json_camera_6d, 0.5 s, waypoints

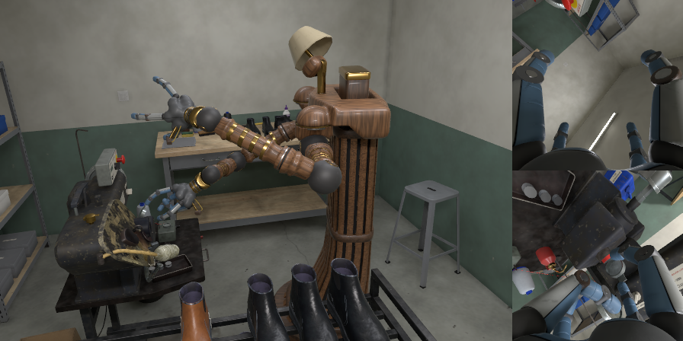R -425 188 1784, -80 60 5, -57 -72 -40, 20, tips 0 34 121, 45 0 179, 4 74 185, -45 0 179. L -350 -228 1485, -70 -22 68, -71 32 -63, 195, tips 0 110 179, 110 0 179, 0 -110 179, -110 0 179. Base. Camera 1823, -4 -93 -36
{"right": {"position": [-0.425, 0.188, 1.784], "rotation": [0.204, 0.347, -0.916, -0.566, -0.722, -0.399], "gripper": 0.020, "thumb": [0.000, 0.034, 0.121], "index": [0.045, 0.000, 0.179], "middle": [0.004, 0.074, 0.185], "ring": [-0.045, 0.000, 0.179]}, "left": {"position": [-0.350, -0.228, 1.485], "rotation": [0.076, 0.921, 0.382, -0.708, 0.319, -0.630], "gripper": 0.195, "thumb": [0.000, 0.110, 0.179], "index": [0.110, 0.000, 0.179], "middle": [0.000, -0.110, 0.179], "ring": [-0.110, 0.000, 0.179]}, "base": [0.000, 0.000, 0.000]}

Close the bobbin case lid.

{"right": {"position": [-0.367, 0.132, 1.882], "rotation": [0.264, 0.334, -0.905, -0.576, -0.698, -0.426], "gripper": 0.000, "thumb": [0.000, 0.035, 0.121], "index": [0.044, 0.000, 0.179], "middle": [-0.002, 0.035, 0.180], "ring": [-0.045, 0.000, 0.179]}, "left": {"position": [-0.348, -0.232, 1.487], "rotation": [0.072, 0.922, 0.380, -0.708, 0.316, -0.631], "gripper": 0.195, "thumb": [0.000, 0.110, 0.179], "index": [0.110, 0.000, 0.179], "middle": [0.000, -0.110, 0.179], "ring": [-0.110, 0.000, 0.179]}, "base": [-0.001, 0.000, 0.000]}
